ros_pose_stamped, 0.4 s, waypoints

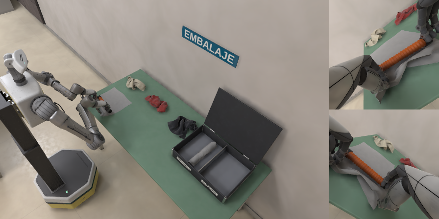R 491 -96 52, 1 -1 -100, 100 -3 1, 38, tips 14 25 134, 24 78 136, 6 79 135, -11 78 131. L 506 86 23, 0 0 -100, -100 4 0, 0, tips 17 -43 135, 23 -56 136, 8 -55 137, -12 -51 131. Base. Camera -89 -1423 1603, 47 47 -75, 73 -69 2
right_pose: {position: {x: 0.4908, y: -0.0964, z: 0.0522}, orientation: {x: 0.716, y: 0.698, z: 0.001, w: 0.005}}
right_gripper: {position: 0.0378}
right_thumb: {thumb_x: 0.0143, thumb_y: 0.0246, thumb_z: 0.1342}
right_index: {index_x: 0.0244, index_y: 0.0781, index_z: 0.1356}
right_middle: {middle_x: 0.0065, middle_y: 0.0791, middle_z: 0.1351}
right_ring: {ring_x: -0.0113, ring_y: 0.0781, ring_z: 0.1314}
left_pose: {position: {x: 0.5062, y: 0.0856, z: 0.0232}, orientation: {x: 0.692, y: -0.722, z: 0.001, w: 0.000}}
left_gripper: {position: 0.0000}
left_thumb: {thumb_x: 0.0172, thumb_y: -0.0427, thumb_z: 0.1350}
left_index: {index_x: 0.0227, index_y: -0.0564, index_z: 0.1357}
left_middle: {middle_x: 0.0078, middle_y: -0.0555, middle_z: 0.1373}
left_ring: {ring_x: -0.0116, ring_y: -0.0512, ring_z: 0.1311}
base: {forward: 0.0000, left: 0.0000, turn_left: 0.000}

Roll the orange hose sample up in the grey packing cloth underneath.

right_pose: {position: {x: 0.4898, y: -0.0960, z: 0.0235}, orientation: {x: 0.693, y: 0.721, z: 0.004, w: 0.005}}
right_gripper: {position: 0.0369}
right_thumb: {thumb_x: 0.0143, thumb_y: 0.0237, thumb_z: 0.1337}
right_index: {index_x: 0.0245, index_y: 0.0767, index_z: 0.1351}
right_middle: {middle_x: 0.0065, middle_y: 0.0783, middle_z: 0.1351}
right_ring: {ring_x: -0.0113, ring_y: 0.0778, ring_z: 0.1314}
left_pose: {position: {x: 0.5057, y: 0.0855, z: 0.0236}, orientation: {x: 0.692, y: -0.721, z: 0.000, w: 0.000}}
left_thumb: {thumb_x: 0.0208, thumb_y: -0.0740, thumb_z: 0.1207}
left_index: {index_x: 0.0213, index_y: -0.0390, index_z: 0.1277}
left_middle: {middle_x: 0.0058, middle_y: -0.0435, middle_z: 0.1312}
left_ring: {ring_x: -0.0116, ring_y: -0.0513, ring_z: 0.1308}
base: {forward: 0.0000, left: -0.0001, turn_left: 0.000}
